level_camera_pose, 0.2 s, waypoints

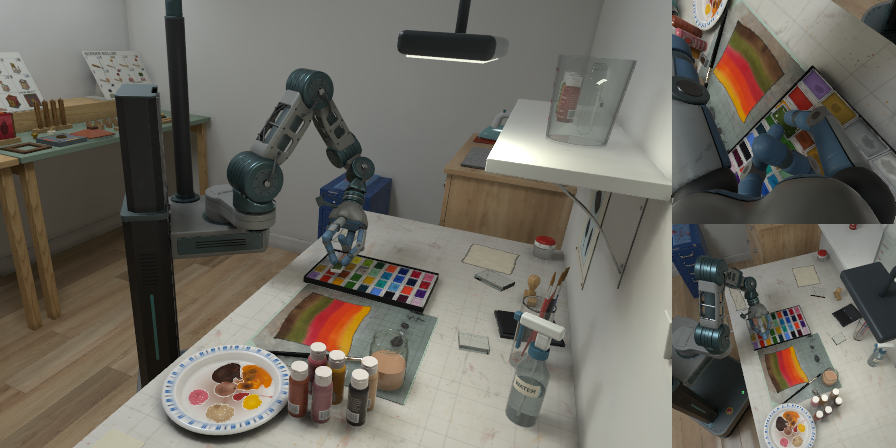R 46 565 1136, -18 76 -62, 34 64 69, 84, tips 0 -126 136, 13 0 159, 0 -23 98, -14 0 158. Base. Camera 629, 2 38 93, 100 -6 0
R512641534482576438534564569084t500500500i500500500m500500500r500500500 B500500500

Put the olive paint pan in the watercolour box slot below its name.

R513642546482576438534564569084t500501499i487500494r512500494
